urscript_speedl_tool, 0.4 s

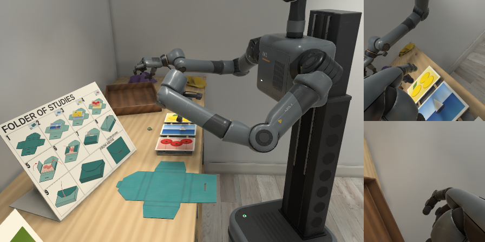R -232 433 1589, -68 71 20, -70 -54 -46, 35, tips 17 11 112, 27 81 113, 6 44 75, -13 40 67. L -13 484 1140, -9 99 14, -21 12 -97, 96, tips 17 -8 116, 33 -140 100, 6 -133 116, -21 -138 103. Base. Camera 585, -1 40 91, 100 3 0

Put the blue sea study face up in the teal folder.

speedl(in_tool([0.000, 0.000, 0.000, 0.00, 0.00, 0.00]), a=5) # right
rq_move(162) # right
set_thumb([0.000, 0.000, 0.000]) # right
set_index([0.000, 0.000, 0.000]) # right
set_middle([0.000, 0.000, 0.000]) # right
set_ring([0.000, 0.000, 0.000]) # right
speedl(in_tool([-0.010, -0.058, 0.085, -0.25, 0.28, -0.04]), a=5) # left
rq_move(0) # left
set_thumb([0.000, 0.000, 0.000]) # left
set_index([0.000, 0.000, 0.000]) # left
set_middle([0.000, 0.000, 0.000]) # left
set_ring([0.000, -0.006, -0.004]) # left
set_base([0.000, 0.000, 0.002])
